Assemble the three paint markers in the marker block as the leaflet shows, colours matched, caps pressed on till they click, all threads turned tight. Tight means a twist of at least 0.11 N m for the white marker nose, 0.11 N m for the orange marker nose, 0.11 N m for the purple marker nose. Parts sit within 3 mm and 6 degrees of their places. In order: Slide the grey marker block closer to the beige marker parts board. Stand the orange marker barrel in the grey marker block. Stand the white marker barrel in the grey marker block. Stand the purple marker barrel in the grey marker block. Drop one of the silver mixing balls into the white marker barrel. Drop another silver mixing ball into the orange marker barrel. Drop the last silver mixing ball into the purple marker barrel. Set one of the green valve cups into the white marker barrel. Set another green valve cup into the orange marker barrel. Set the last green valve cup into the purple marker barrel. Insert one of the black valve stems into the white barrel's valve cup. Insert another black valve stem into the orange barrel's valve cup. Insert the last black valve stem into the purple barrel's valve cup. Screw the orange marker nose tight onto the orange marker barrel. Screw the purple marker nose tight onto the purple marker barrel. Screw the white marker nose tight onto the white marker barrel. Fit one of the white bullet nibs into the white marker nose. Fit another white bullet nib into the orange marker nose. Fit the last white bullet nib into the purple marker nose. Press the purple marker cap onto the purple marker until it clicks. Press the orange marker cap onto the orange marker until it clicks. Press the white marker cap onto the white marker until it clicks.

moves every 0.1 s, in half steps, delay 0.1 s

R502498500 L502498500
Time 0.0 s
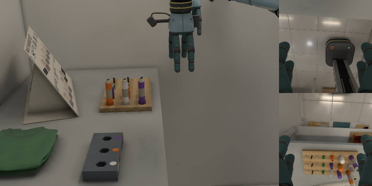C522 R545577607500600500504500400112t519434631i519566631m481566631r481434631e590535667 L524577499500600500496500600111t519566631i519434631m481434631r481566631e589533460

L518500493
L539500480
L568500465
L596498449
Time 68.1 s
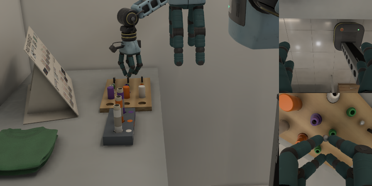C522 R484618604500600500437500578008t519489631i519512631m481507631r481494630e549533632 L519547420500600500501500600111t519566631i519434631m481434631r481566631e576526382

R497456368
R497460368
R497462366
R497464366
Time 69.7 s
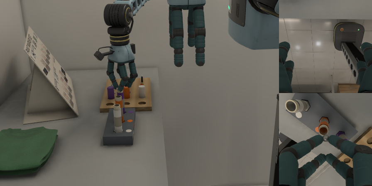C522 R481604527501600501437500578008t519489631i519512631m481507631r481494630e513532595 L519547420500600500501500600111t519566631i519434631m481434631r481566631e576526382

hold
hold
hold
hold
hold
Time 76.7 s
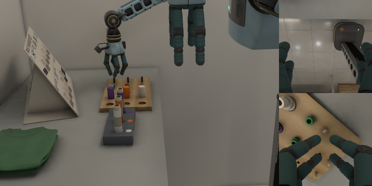C522 R468623621500600500437500578013t519485631i519515631m481515631r481486631e538537626 L519547420500600500501500600111t519566631i519434631m481434631r481566631e576526382

R506552495
R506552497
R504538500
R504524500
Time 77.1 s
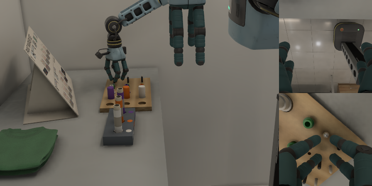C522 R468630620500600500437500578013t519485631i519515631m481515631r481486631e537540624 L519547420500600500501500600111t519566631i519434631m481434631r481566631e576526382

R504512498
R506504495
R507498493
R509494493
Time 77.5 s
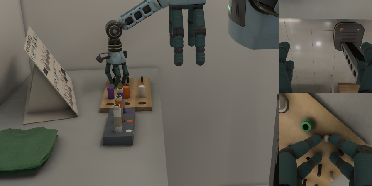C522 R469633620500600500437500578013t519485631i519515631m481515631r481486631e536541623 L519547420500600500501500600111t519566631i519434631m481434631r481566631e576526382

R509494491
R509494493
R507494493
R507494493
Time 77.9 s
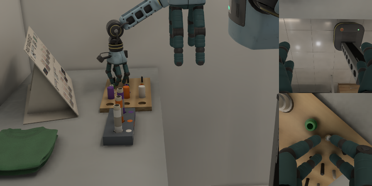C522 R470632619500600500437500578014t519485631i519515631m481515631r481486631e537541624 L519547420500600500501500600111t519566631i519434631m481434631r481566631e576526382

hold
hold
hold
hold
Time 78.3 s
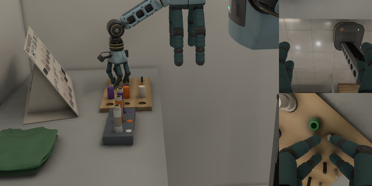C522 R470632618500600500437500578014t519485631i519515631m481515631r481486631e538540625 L519547420500600500501500600111t519566631i519434631m481434631r481566631e576526382

hold
hold
R500496502
R498494504
R497498508
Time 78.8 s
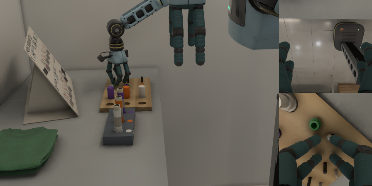C522 R470632618500600500437500578013t519485631i519515631m481515631r481486631e538540625 L519547420500600500501500600111t519566631i519434631m481434631r481566631e576526382

R497502508
R499508506
R500510504
R500510502
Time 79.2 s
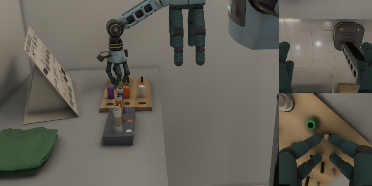C522 R470632619500600500437500578013t519485631i519515631m481515631r481486631e537540624 L519547420500600500501500600111t519566631i519434631m481434631r481566631e576526382

R502508500
R502506500
hold
hold
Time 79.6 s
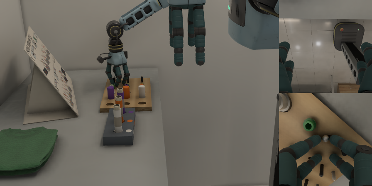C522 R470633619500600500437500578013t519485631i519515631m481515631r481486631e537541624 L519547420500600500501500600111t519566631i519434631m481434631r481566631e576526382

hold
Rt500505500i500495500m500495500r500504500
hold
Rt500505500i500495500
Rt500499500i500500499m500495500r500504500
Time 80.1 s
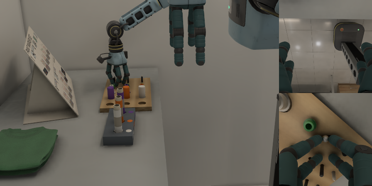C522 R470633619500600500437500578009t519488631i519513631m481512631r481488631e537541624 L519547420500600500501500600111t519566631i519434631m481434631r481566631e576526382

Ri500500499m500495500r500504500
Rt500499499r500504500
Rm500496500r500504500
Rt500502500i500498500m500499500r500501500
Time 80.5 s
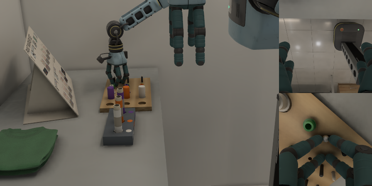C522 R469633619500600500437500578010t519487631i519513631m481507631r481492631e537541624 L519547420500600500501500600111t519566631i519434631m481434631r481566631e576526382

Rt500503499i500496498m500496498r500503498
Rt500503499i500496499
R502492500t500503499
R502478500i500496499r500503499
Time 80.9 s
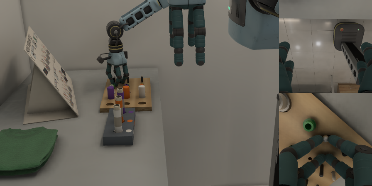C522 R470633619500600500437500578008t519488631i519512631m481506631r481493630e537541623 L519547420500600500501500600111t519566631i519434631m481434631r481566631e576526382

R502460498
R503448494
R506442477
R510442457e507470511
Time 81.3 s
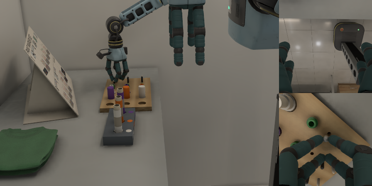C522 R470628619500600500437500578008t519489631i519513631m481506630r481493631e538539625 L519547420500600500501500600111t519566631i519434631m481434631r481566631e576526382

R513442430
R515442408
R517444392500500498500
R520446381
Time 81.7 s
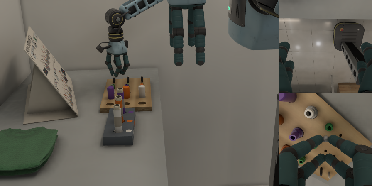C522 R471619608499600500437499578008t519489631i519512631m481506630r481493631e540535627 L519547420500600500501500600111t519566631i519434631m481434631r481566631e575527382

R522450377
R522452375
R522456375
R522458373
